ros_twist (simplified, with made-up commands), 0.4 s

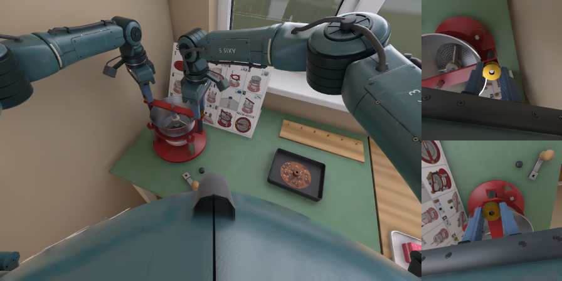R 541 44 209, -1 0 -100, -95 33 1, 29. L 616 229 209, 0 1 -100, 80 60 0, 29. Base. Head 1 53. Camera 104 1 625, 61 1 -79, 1 -100 0

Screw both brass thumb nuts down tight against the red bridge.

right_twist: {linear: {x: 0.000, y: 0.000, z: 0.000}, angular: {x: 0.00, y: 0.00, z: -0.06}}
right_gripper: {position: 0.020}
left_twist: {linear: {x: -0.001, y: 0.001, z: 0.000}, angular: {x: -0.01, y: 0.01, z: -0.04}}
left_gripper: {position: 0.019}
cmd_vel: {linear: {x: 0.000, y: 0.000}, angular: {z: 0.000}}
head: {pan: 0.00, tilt: 0.00}
